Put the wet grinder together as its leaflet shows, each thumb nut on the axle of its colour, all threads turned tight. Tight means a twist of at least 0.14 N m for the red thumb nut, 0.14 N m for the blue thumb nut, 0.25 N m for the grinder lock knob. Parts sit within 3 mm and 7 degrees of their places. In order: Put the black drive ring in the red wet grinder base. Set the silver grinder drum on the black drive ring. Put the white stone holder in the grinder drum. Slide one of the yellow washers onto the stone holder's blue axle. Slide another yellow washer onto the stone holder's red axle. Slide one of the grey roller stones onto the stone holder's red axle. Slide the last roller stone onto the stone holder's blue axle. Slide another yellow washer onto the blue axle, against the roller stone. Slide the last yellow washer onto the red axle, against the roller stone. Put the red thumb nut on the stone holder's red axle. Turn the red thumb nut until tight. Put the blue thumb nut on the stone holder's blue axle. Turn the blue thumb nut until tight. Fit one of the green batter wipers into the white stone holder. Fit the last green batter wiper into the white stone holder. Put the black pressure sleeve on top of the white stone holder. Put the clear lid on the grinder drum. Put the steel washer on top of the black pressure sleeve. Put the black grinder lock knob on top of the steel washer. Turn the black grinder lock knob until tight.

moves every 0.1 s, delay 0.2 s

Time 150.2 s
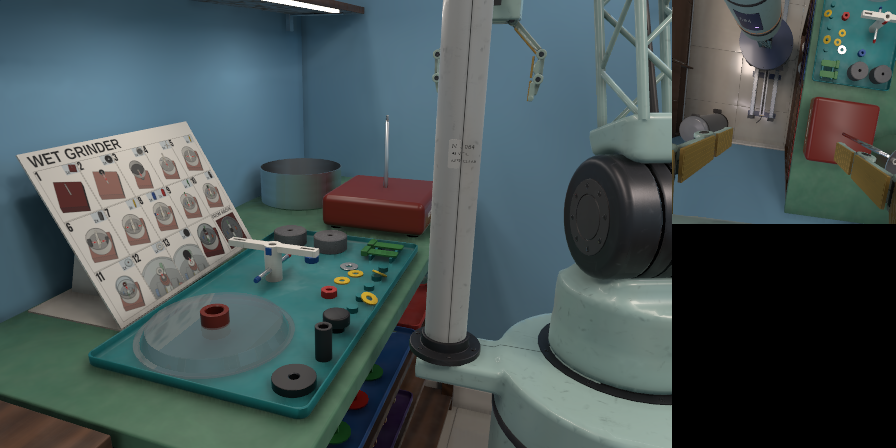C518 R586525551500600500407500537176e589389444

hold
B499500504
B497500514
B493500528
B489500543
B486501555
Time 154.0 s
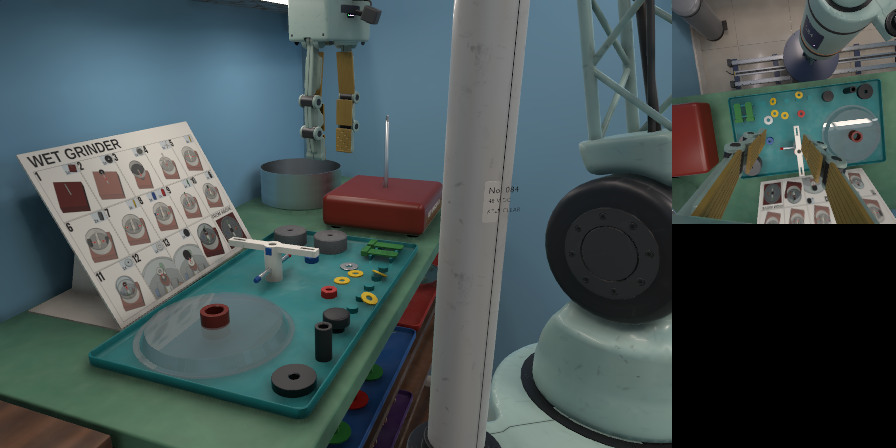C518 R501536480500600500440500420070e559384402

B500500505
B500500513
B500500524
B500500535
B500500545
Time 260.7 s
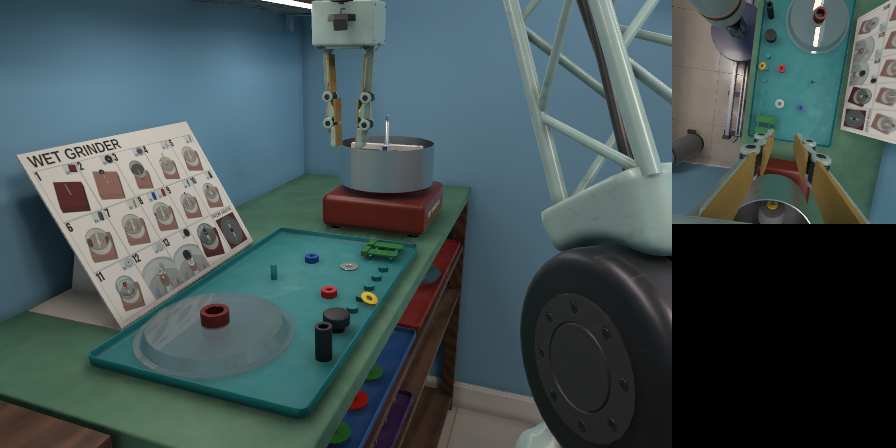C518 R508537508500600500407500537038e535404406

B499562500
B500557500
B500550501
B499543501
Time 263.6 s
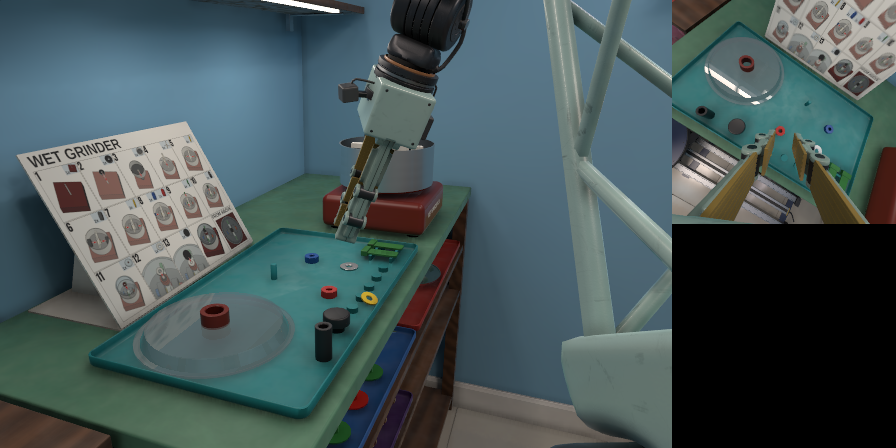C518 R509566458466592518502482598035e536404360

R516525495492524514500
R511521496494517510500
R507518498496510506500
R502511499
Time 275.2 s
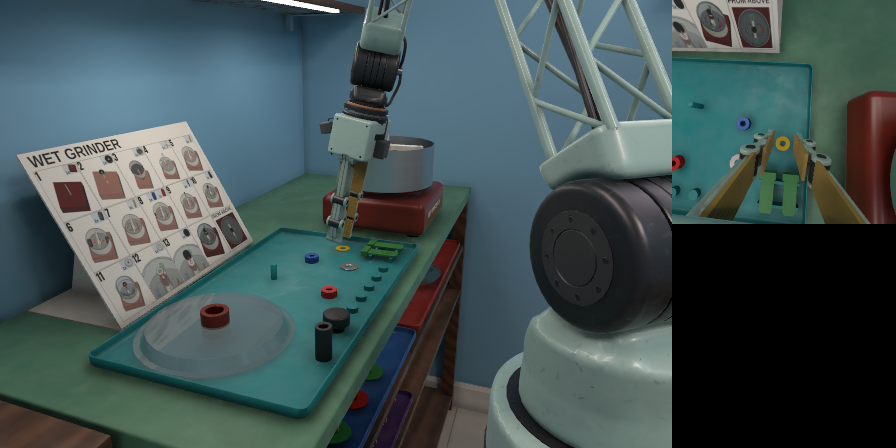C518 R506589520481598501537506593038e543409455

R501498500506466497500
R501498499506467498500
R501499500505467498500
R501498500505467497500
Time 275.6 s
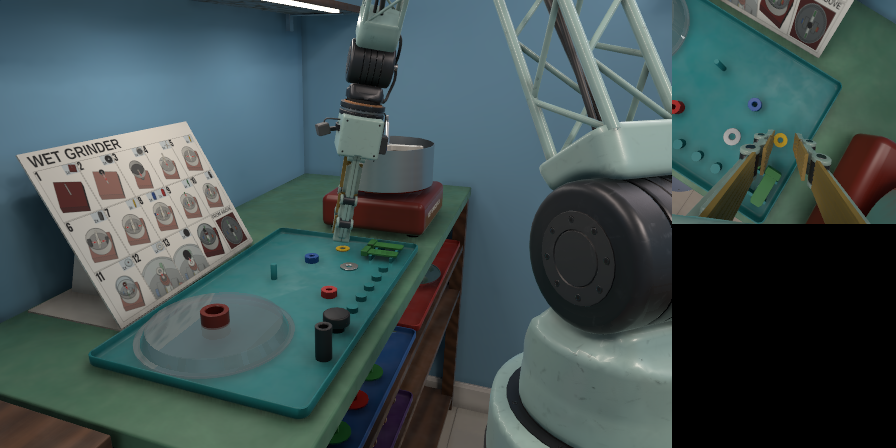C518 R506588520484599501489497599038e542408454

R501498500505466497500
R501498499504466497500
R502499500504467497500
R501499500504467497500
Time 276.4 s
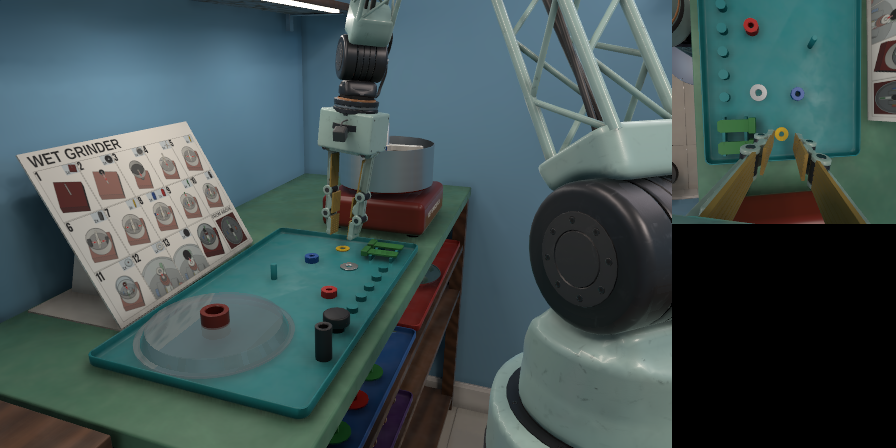C518 R507586519491600501411491545038e540408452

R501498500502466498500
R502498499502467497500
R501498499502467497500
R501498500502466497500
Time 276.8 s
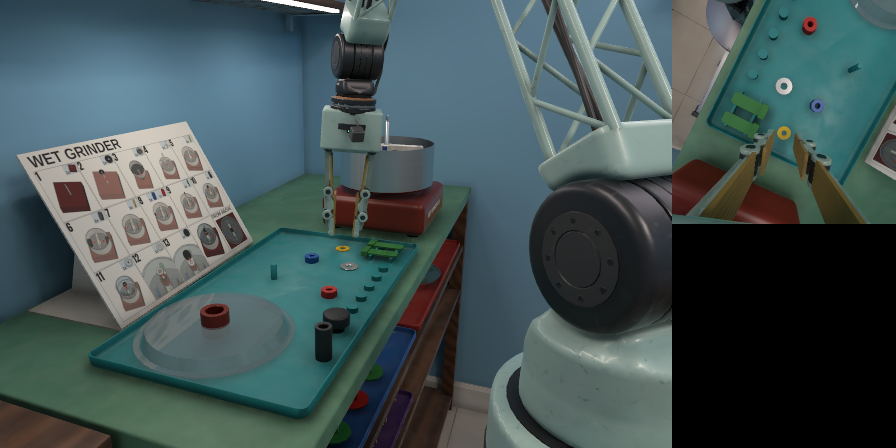C518 R508586519493600501400493497038e539408452

R501498500501466497500
R501499500501466497500
R501499500501466497500
R501498500501466498500
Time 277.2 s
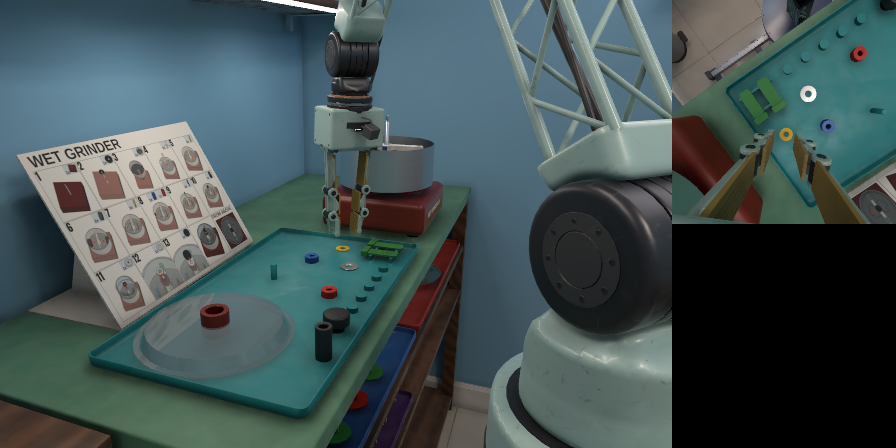C518 R508585519497600500413498450038e538407451

R501498499500466498500
R502498499500467497500
R501498500500467497500
R501498500500466497500
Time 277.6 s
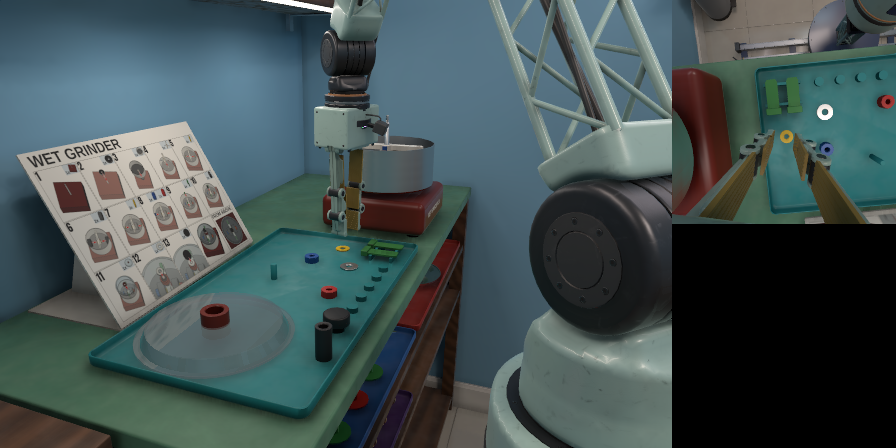C518 R509584519500600501447500415038e537407451

R501499500499467497500
R501499499499469497500
R501499500499475498500
R501499500499483499500
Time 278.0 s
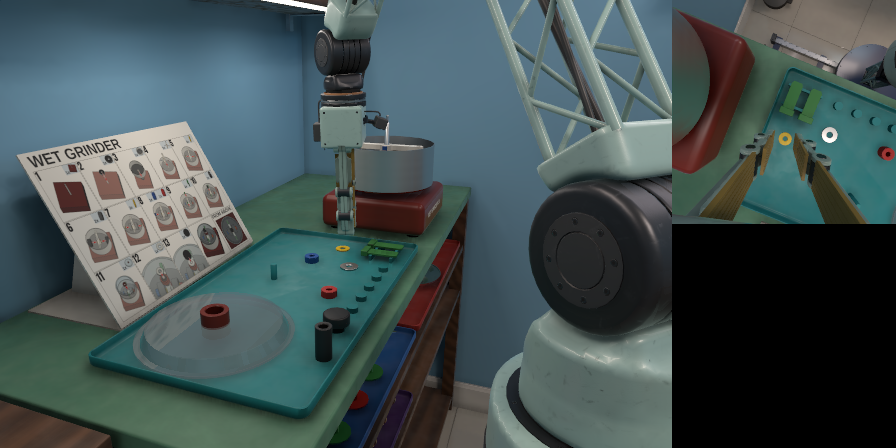C518 R509584519504600501493501400038e536407450

R501500500499491499500
hold
hold
hold
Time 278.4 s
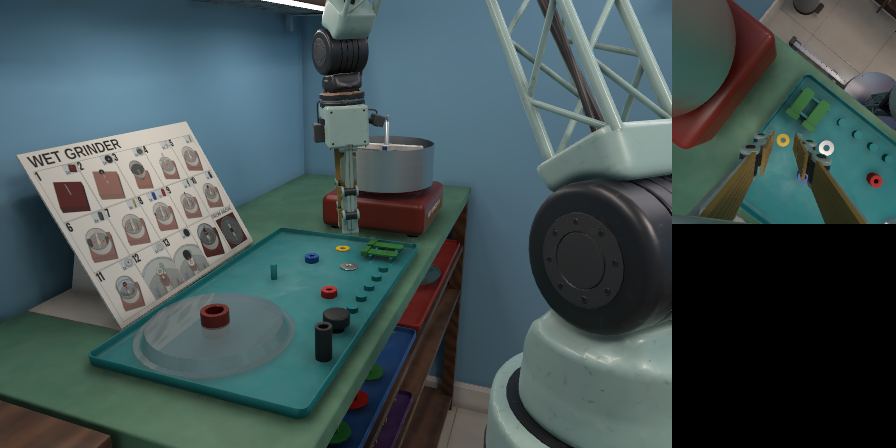C518 R509583519505600500515500401038e536407450

R500507500
R500514500
R500520500501501500500
R500519499
R500517499
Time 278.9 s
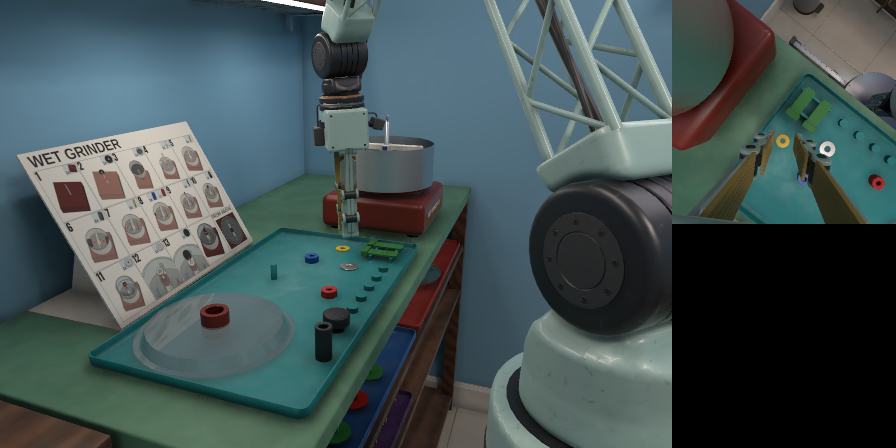C518 R509586519505600500515500401038e535409452

R500513500
R500507500
R500502500
hold
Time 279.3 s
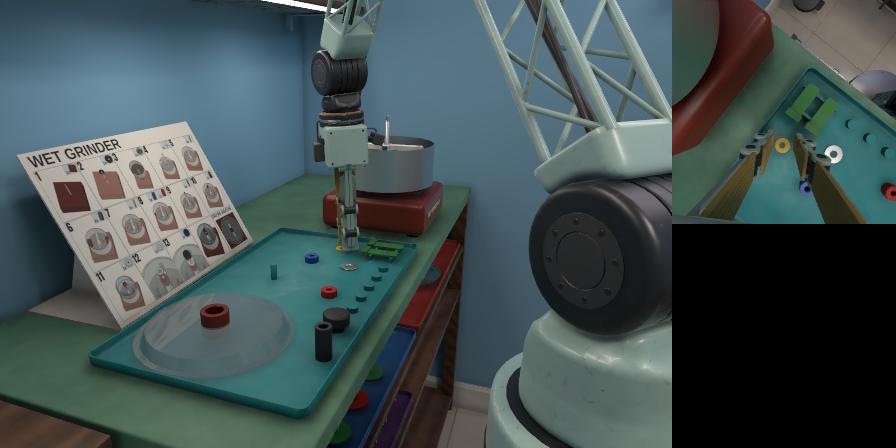C518 R509593518505600501514500401038e533412456

R500500500500500500489
hold
hold
hold
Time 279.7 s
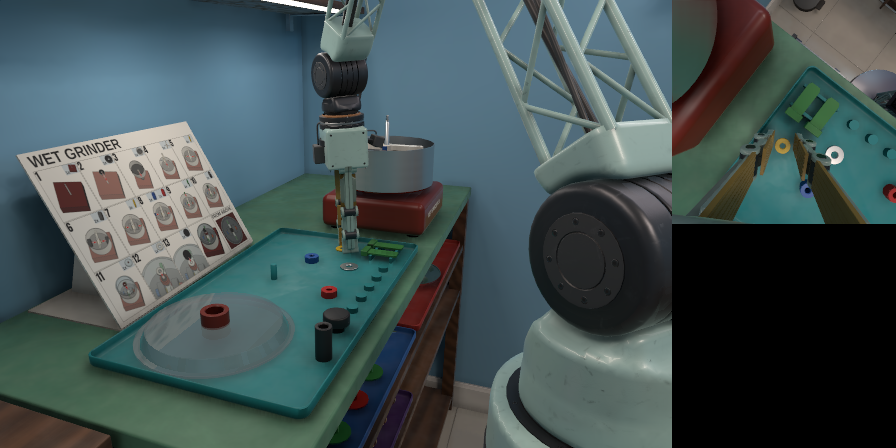C518 R509594518505600501514500401036e533412456

hold
hold
R500488500500497500500
R500474500500494500500
R501458500499491501500
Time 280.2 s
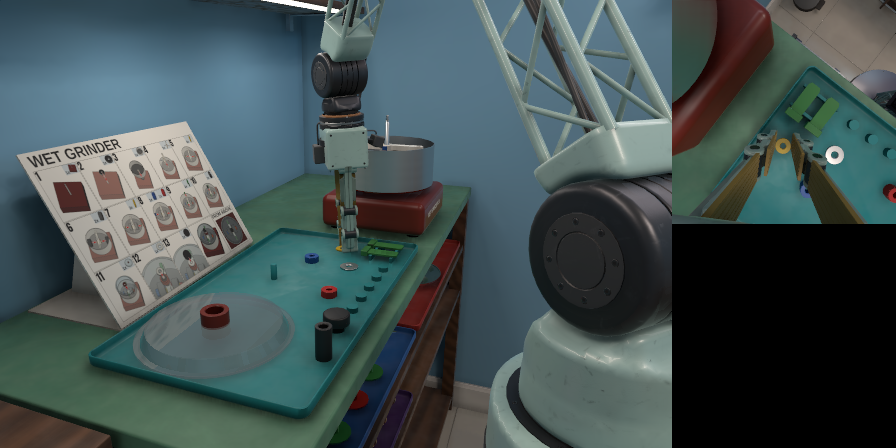C518 R509594518505600501514500401029e533412456

R500451501499489501500
R501446502499487501500
R501447503499487500500
R503450508498487500500
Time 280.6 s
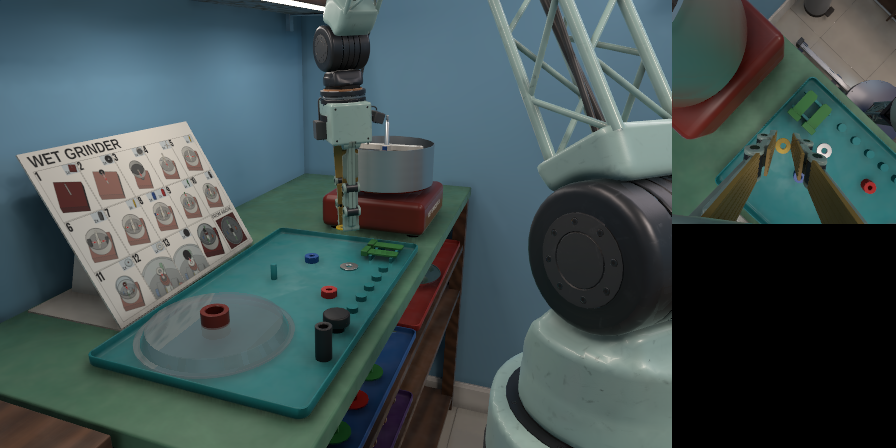C518 R510579519504600502526500403029e537405447

R505454511498487500500
R507458516498487500500
R509461520499486500500
R510465526499486500500
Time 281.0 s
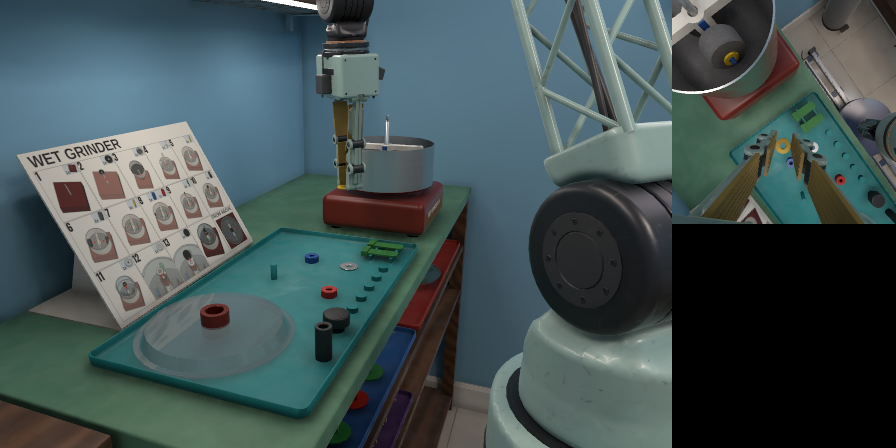C518 R511558521503600502544500410029e544398436

R513468530499486500500
R514473535499487500500
R516476539499486500500
R518480544500486500500
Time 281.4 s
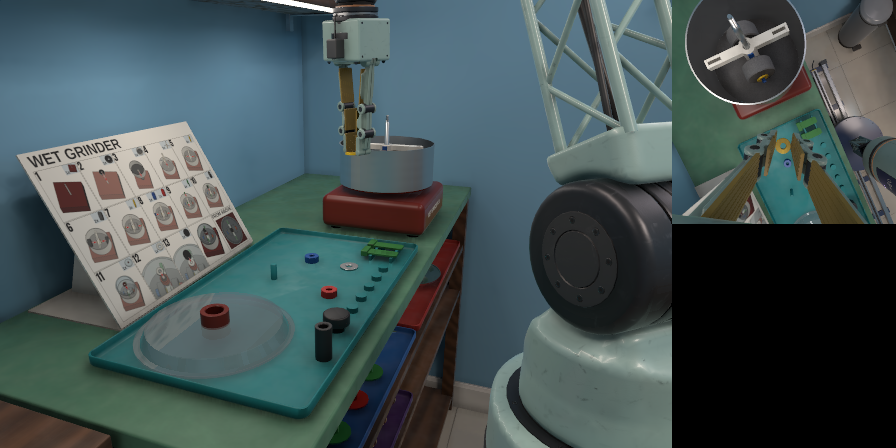C518 R515543531502600501561499420029e548397435

R520483548500485500500
R522485550500485500500
R522487551500486500500
R522487551501486500500
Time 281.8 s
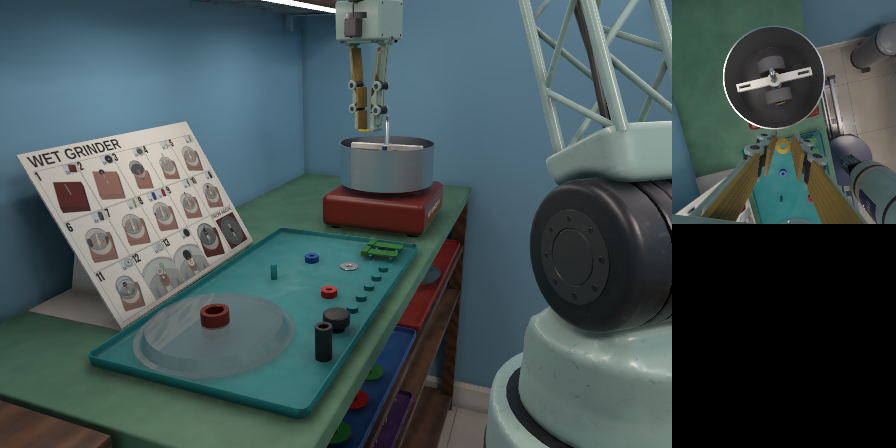C518 R522533547501600500576499435029e551401444

R521487551502486501500
R520488546502487500500
R517491540501488500500
R511499527501492500500
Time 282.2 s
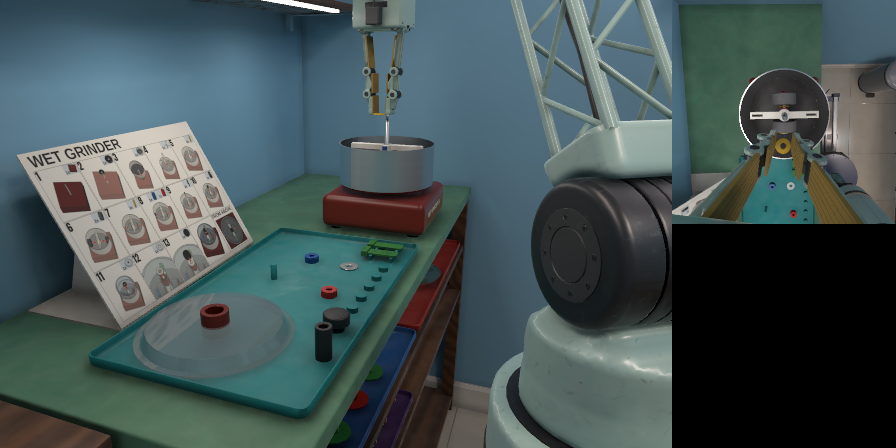C518 R532527568500600499587500451029e554409458

R507509515502496500500
R502517506
R501522502
R500526500
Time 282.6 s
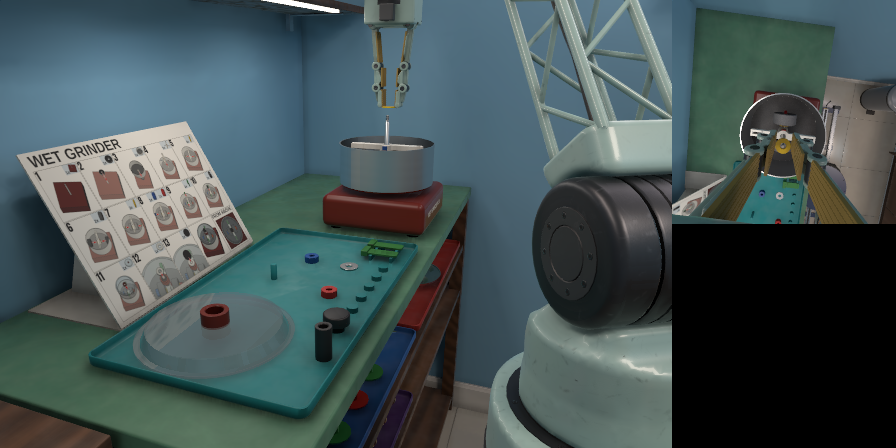C518 R537526579499600499593500462029e556415467

R500526498
R498522497500500500497
R498517496
R499512497
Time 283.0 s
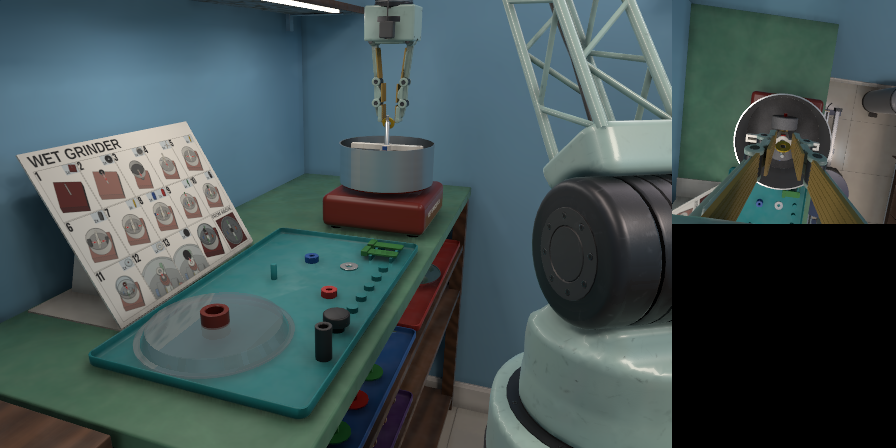C518 R537536579500600500593500463029e556416468

R500512499
R500511500
R500509500
hold
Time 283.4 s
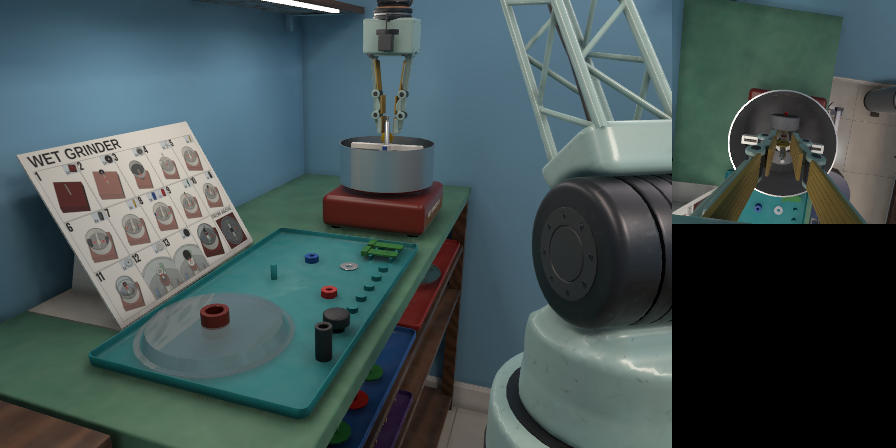C518 R537542578500600500593500463026e555417469

R500500500
hold
hold
hold
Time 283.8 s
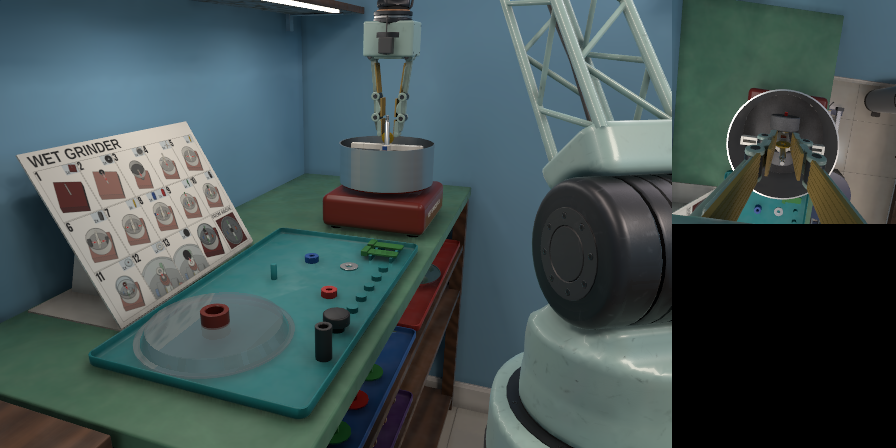C518 R537543578499600500593500463027e555417469

hold
R500502500
R500504500
R500506500
R500508500
hold
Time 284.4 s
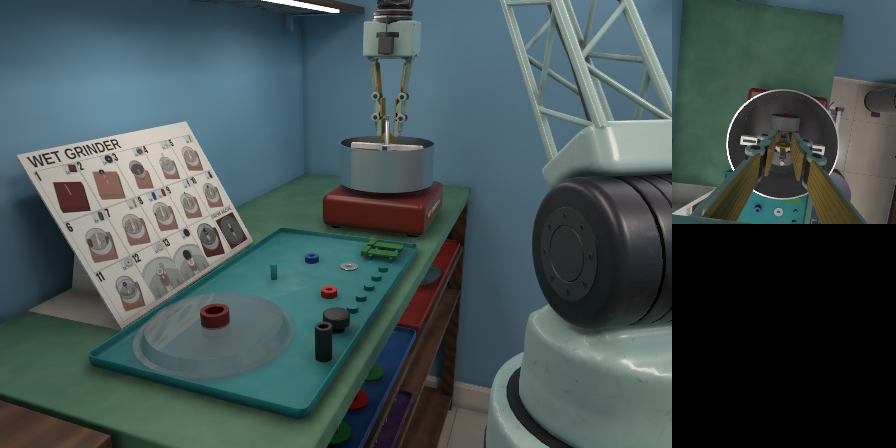C518 R537543578499600500593500463027e555417469

hold
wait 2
R500508500
R500509500
R500510500
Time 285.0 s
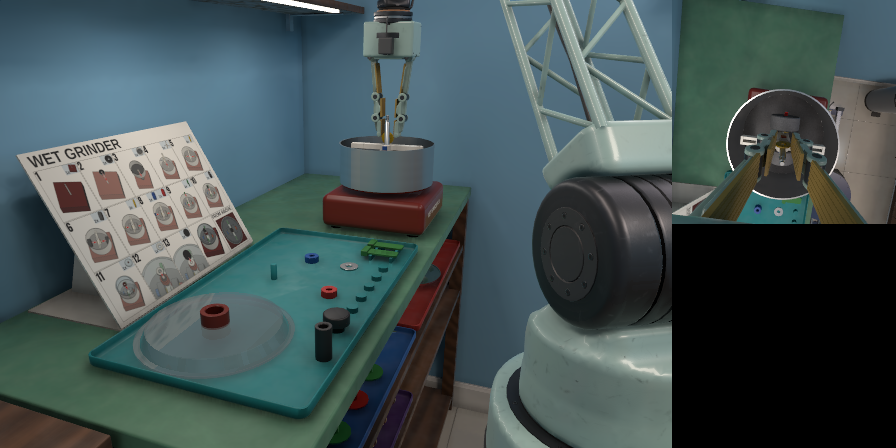C518 R537543578499600500593501463028e555417470

R500511500
hold
hold
hold
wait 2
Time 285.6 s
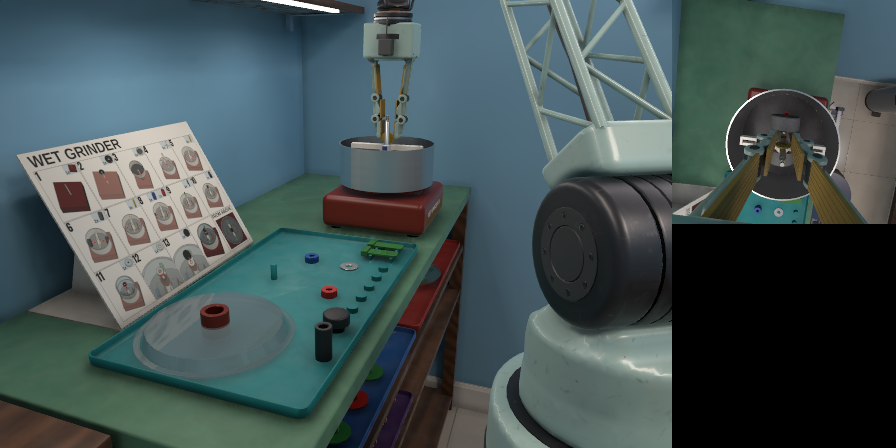C518 R537544578499600500593500463029e555417470

R501500503500499499500
R503496507500498499500
R506496519500498500500
R510498529500498500500
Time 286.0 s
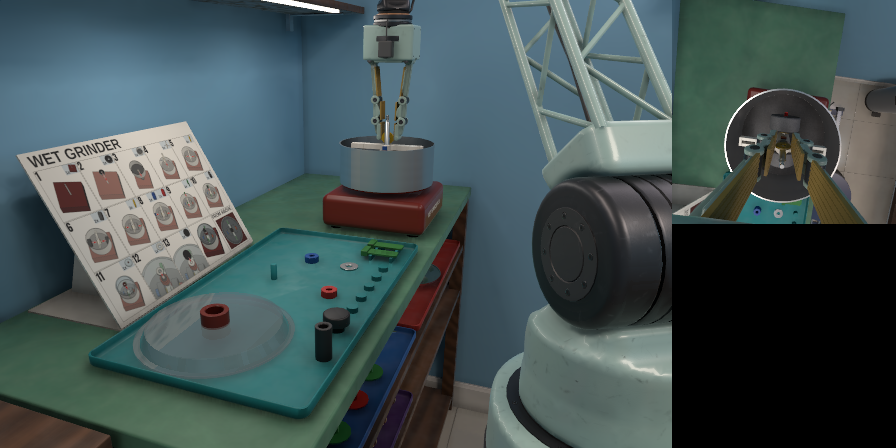C518 R537545579500600500593500463029e555418470

R511511533500499500500
R510522528
R506530519
R503532510
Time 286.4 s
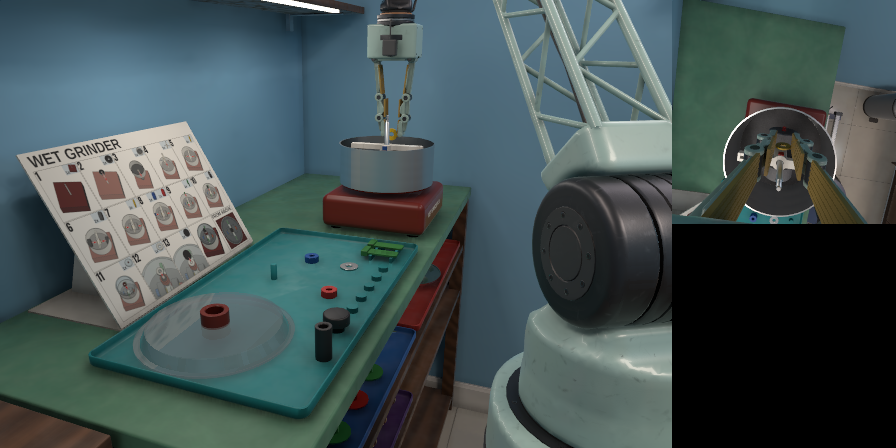C518 R540545588500600499594500466029e556424478

R501528503
R501521500
R500512500
R500505499
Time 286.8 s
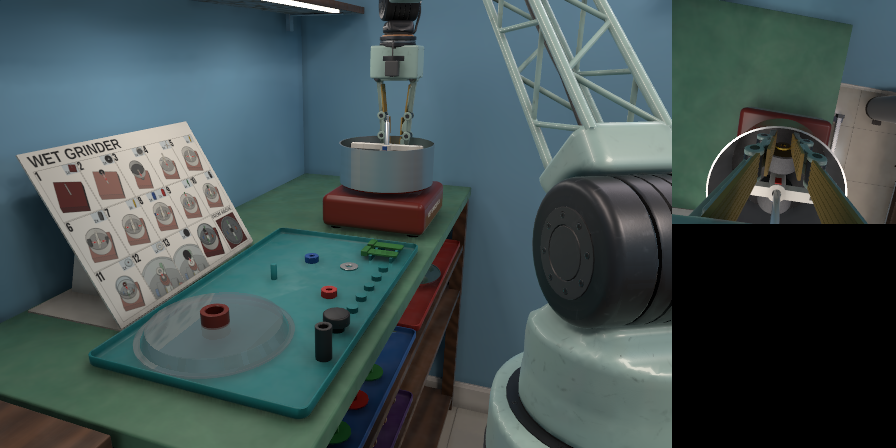C518 R542557594500600499594499465029e557431485

R499500497
R498499495
R497499494
R498500494
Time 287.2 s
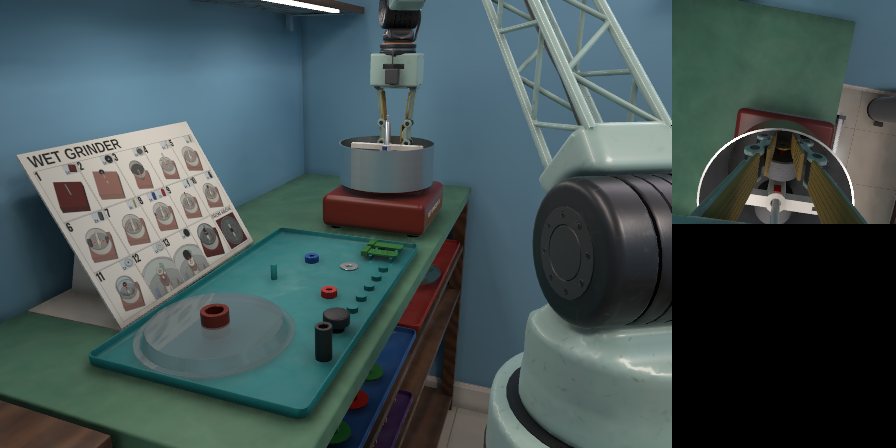C518 R542560593500600500594500465029e557431485

R498500493
R497500493
R498500495
hold
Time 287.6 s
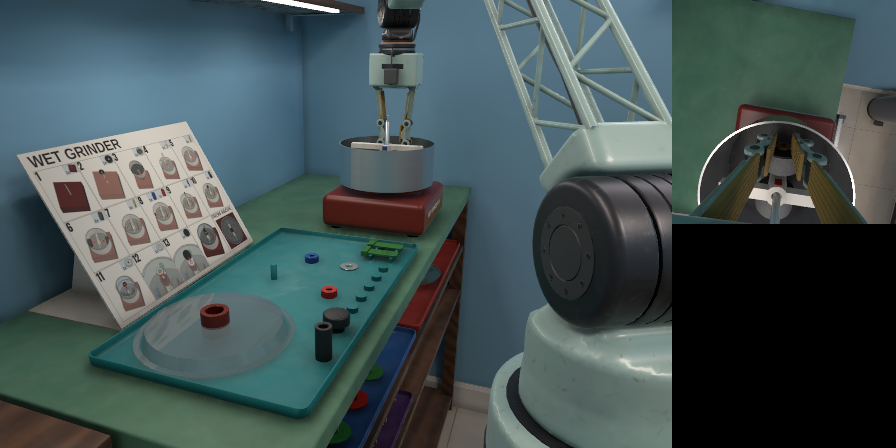C518 R541560591500600500594500465029e556429483

hold
hold
R500501499500500500509
hold
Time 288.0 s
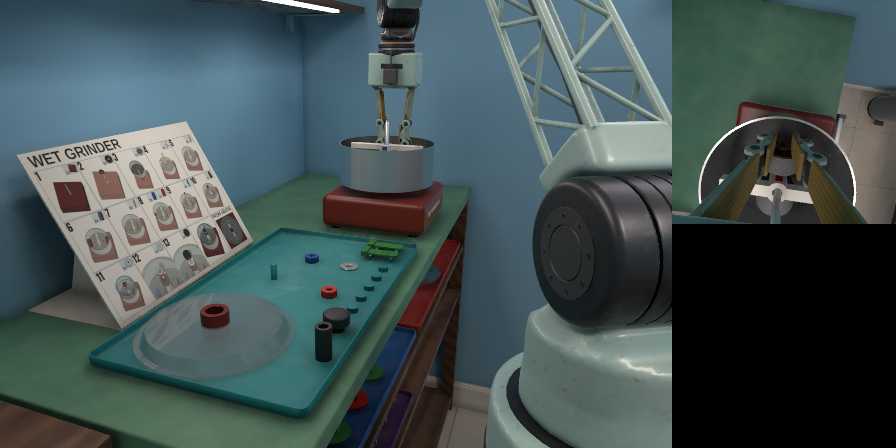C518 R541560589500600500594500465029e556428482

hold
R499500500
hold
hold
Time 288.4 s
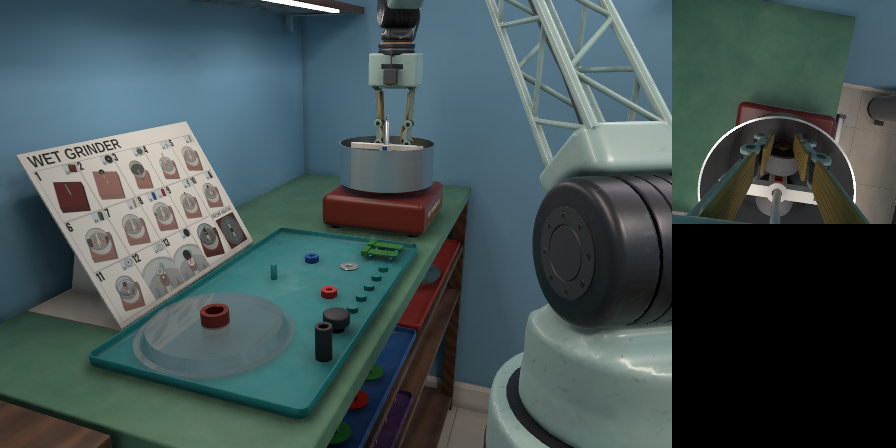C518 R541560589500600500594500465038e556428482

hold
hold
hold
hold
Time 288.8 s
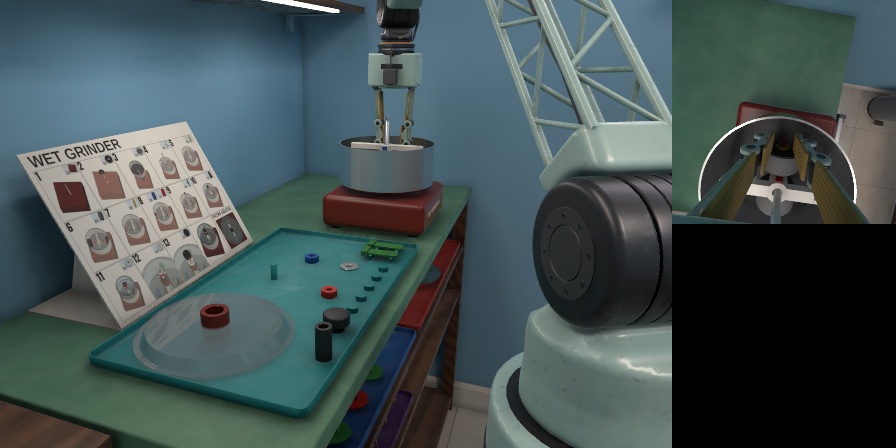C518 R541560589500600500594500465038e556428482

hold
hold
hold
R500488499
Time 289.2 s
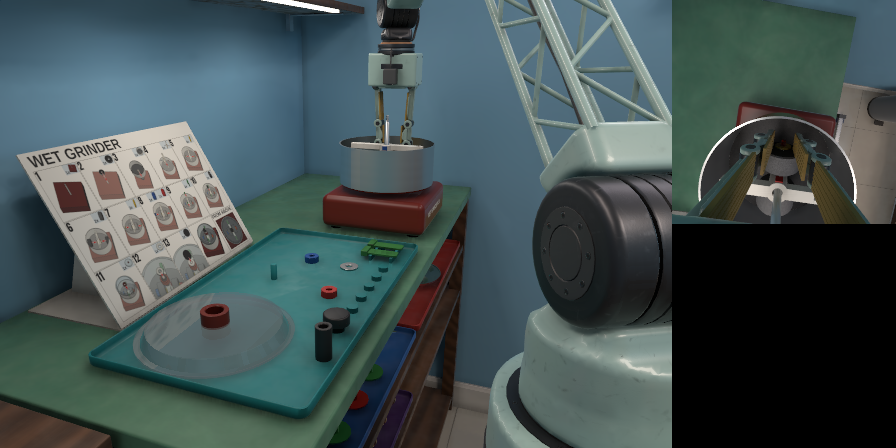C518 R541560589500600500594500465038e556428482

R500475499
R499460497501500500500
R498456494
R496456489501500500500
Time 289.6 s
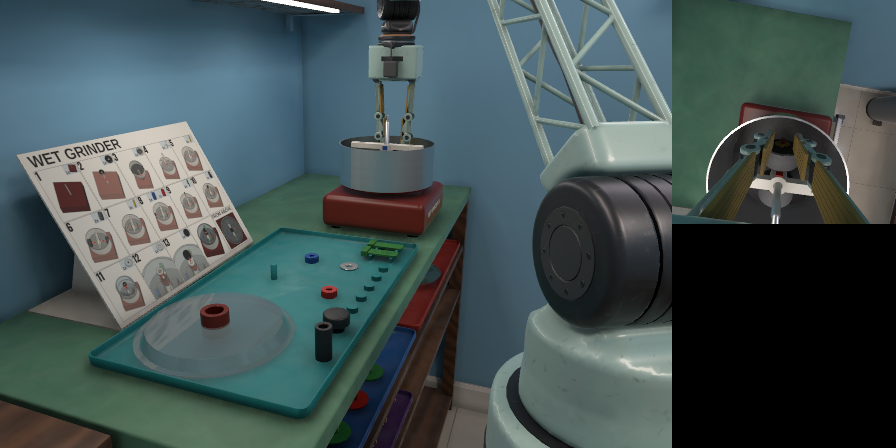C518 R541554589500600501594500465038e556427481

R496464487
R495474483501500499500
R494479478
R492485473501500499500
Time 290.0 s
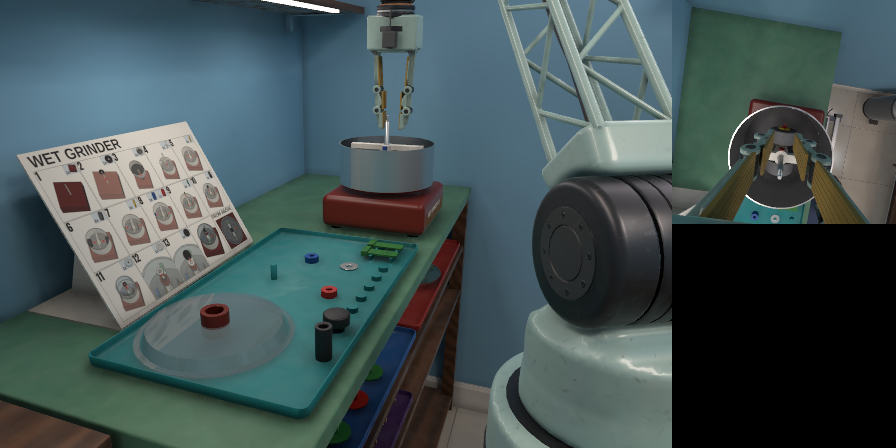C518 R539537585500600502594501465038e556419472

R491492470
R490500464500500500500
R489506460500500500500
R487513456501500499500
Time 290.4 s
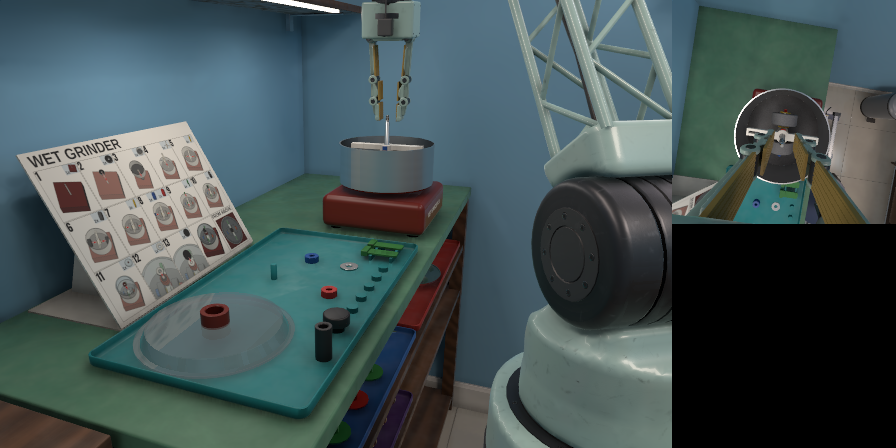C518 R535532574501600505594500465038e555411461

R486517453
R485520451500500500500
R486521451500500500500
R485521450500500500500
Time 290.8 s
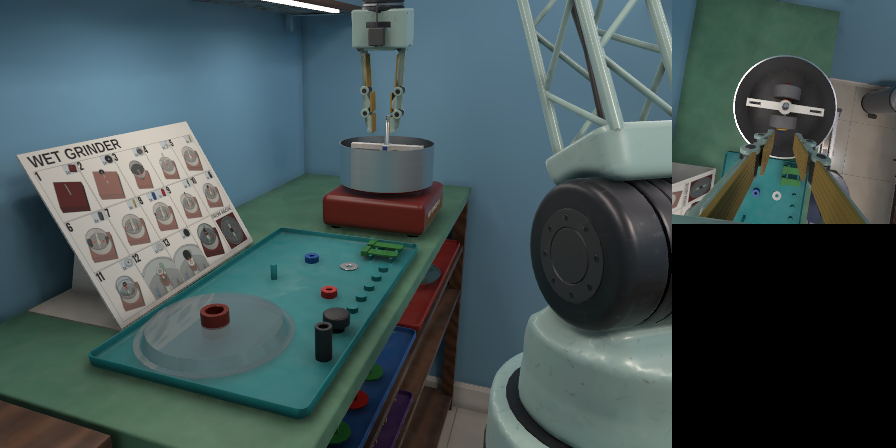C518 R530538555502600507594500465038e553403448

R485521450500500499500
R486521450500500500500
R485522450500500500500
R486521451
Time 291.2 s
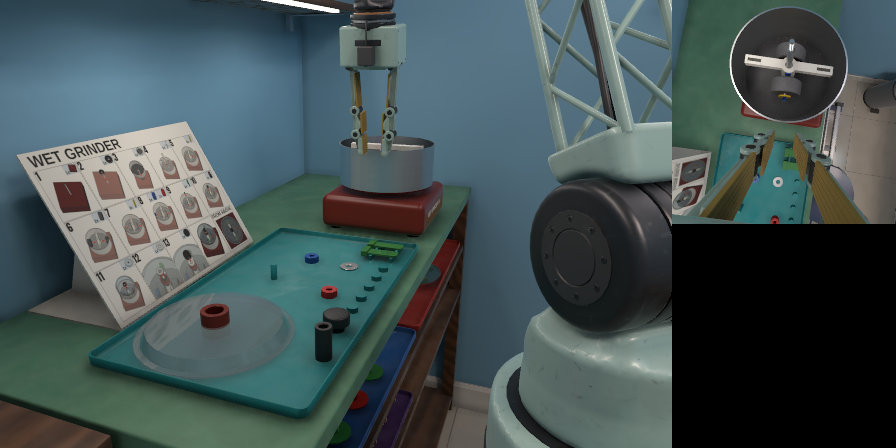C518 R523547535504599510594500465038e551397436

R485521451500500500500
R486521451500500500500
R485522450500500500500
R485522450
